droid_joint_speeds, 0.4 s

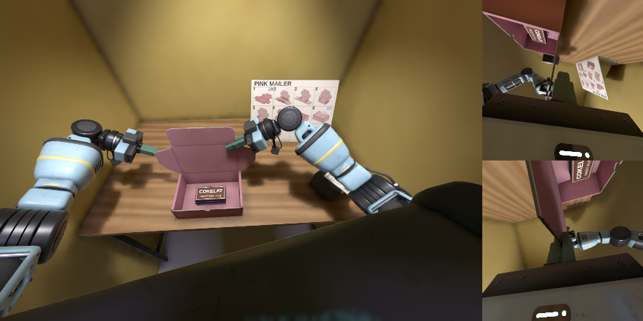R joints 59 31 -35 96 90 -65 136, 533 -75 219, 16 87 -47, -98 19 2, 3. L joints 77 20 -32 40 99 -97 89, 599 169 176, -16 -87 -47, 98 -18 -1, 0. Torso joints 470. Base. Camera 146 -19 605, 63 -16 -76, -24 -97 0

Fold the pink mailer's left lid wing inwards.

[0.00, 0.00, 0.00, 0.00, 0.01, 0.00, -0.01, 1.00, -0.32, 0.14, 0.06, 0.70, 0.04, 0.11, 0.35, 0.51, 0.000, 0.000, 0.000, 0.000]
